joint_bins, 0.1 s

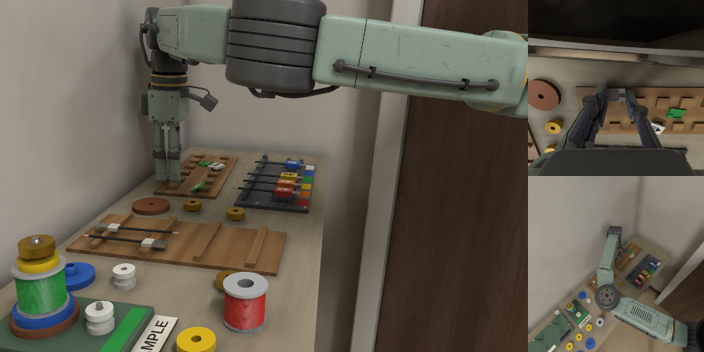R joints -32 95 90 82 85 90 118, 807 -95 29, 0 -1 -100, 20 -98 1, 29. Torso joints 618. Base. Camera 420 617 276, 27 -91 -30, -96 -29 4

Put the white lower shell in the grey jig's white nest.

128 130 126 128 126 130 128 53 128 128 128 128
